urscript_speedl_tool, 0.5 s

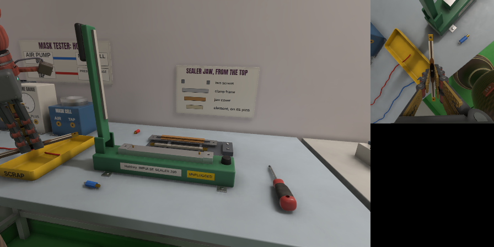R -365 185 443, -2 96 28, 58 24 -78, 11. Base. Camera 296, 1 29 96, 100 -3 0

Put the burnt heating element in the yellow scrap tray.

speedl(in_tool([0.071, -0.191, 0.105, -0.28, -0.30, -0.92]), a=5)
rq_move(255)
set_base([0.000, 0.000, 0.000])
